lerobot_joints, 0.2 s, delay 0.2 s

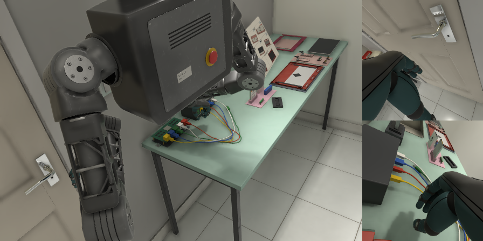R joints -16 28 -15 94 -10 -90 130, 305 -426 79, 8 -3 -100, -29 -96 1, 20, tips 15 29 124, 24 64 125, 7 65 125, -10 40 66. L joints -30 21 -31 134 -36 -97 87, 262 216 237, 0 0 -100, -58 -82 1, 96, tips 15 12 123, 21 -106 124, 4 -106 125, -13 -107 122. Torso joints 624. Base. Camera -534 493 949, 60 -56 -58, -74 -65 -14
{"right_j1.pos": -15.6, "right_j2.pos": 28.0, "right_j3.pos": -14.9, "right_j4.pos": 93.9, "right_j5.pos": -10.2, "right_j6.pos": -90.4, "right_j7.pos": 129.7, "right_grip.pos": 21, "right_thumb_x.pos": 15.0, "right_thumb_y.pos": 29.5, "right_thumb_z.pos": 124.1, "right_index_x.pos": 23.8, "right_index_y.pos": 64.0, "right_index_z.pos": 125.5, "right_middle_x.pos": 6.8, "right_middle_y.pos": 64.5, "right_middle_z.pos": 125.3, "right_ring_x.pos": -9.9, "right_ring_y.pos": 39.9, "right_ring_z.pos": 65.5, "left_j1.pos": -30.2, "left_j2.pos": 21.0, "left_j3.pos": -30.7, "left_j4.pos": 133.8, "left_j5.pos": -36.3, "left_j6.pos": -96.9, "left_j7.pos": 86.5, "left_grip.pos": 100, "left_thumb_x.pos": 15.0, "left_thumb_y.pos": 12.0, "left_thumb_z.pos": 123.1, "left_index_x.pos": 21.1, "left_index_y.pos": -105.6, "left_index_z.pos": 124.2, "left_middle_x.pos": 4.0, "left_middle_y.pos": -106.2, "left_middle_z.pos": 125.3, "left_ring_x.pos": -12.6, "left_ring_y.pos": -106.9, "left_ring_z.pos": 121.5, "t1.pos": 624.0, "forward.pos": 0.0, "left.pos": 0.0, "turn_left.pos": 0.0}

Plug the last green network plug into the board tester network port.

{"right_j1.pos": -18.0, "right_j2.pos": 32.9, "right_j3.pos": -5.1, "right_j4.pos": 88.6, "right_j5.pos": -2.9, "right_j6.pos": -85.4, "right_j7.pos": 129.0, "right_grip.pos": 20, "right_thumb_x.pos": 15.1, "right_thumb_y.pos": 29.3, "right_thumb_z.pos": 124.1, "right_index_x.pos": 23.7, "right_index_y.pos": 64.7, "right_index_z.pos": 125.6, "right_middle_x.pos": 7.4, "right_middle_y.pos": 65.3, "right_middle_z.pos": 124.8, "right_ring_x.pos": -9.9, "right_ring_y.pos": 39.9, "right_ring_z.pos": 65.6, "left_j1.pos": -30.2, "left_j2.pos": 21.0, "left_j3.pos": -30.7, "left_j4.pos": 133.8, "left_j5.pos": -36.4, "left_j6.pos": -97.0, "left_j7.pos": 86.5, "left_grip.pos": 100, "left_thumb_x.pos": 15.0, "left_thumb_y.pos": 12.0, "left_thumb_z.pos": 123.1, "left_index_x.pos": 21.1, "left_index_y.pos": -105.6, "left_index_z.pos": 124.2, "left_middle_x.pos": 4.0, "left_middle_y.pos": -106.2, "left_middle_z.pos": 125.3, "left_ring_x.pos": -12.6, "left_ring_y.pos": -106.9, "left_ring_z.pos": 121.5, "t1.pos": 623.5, "forward.pos": 0.0, "left.pos": 0.0, "turn_left.pos": 0.0}
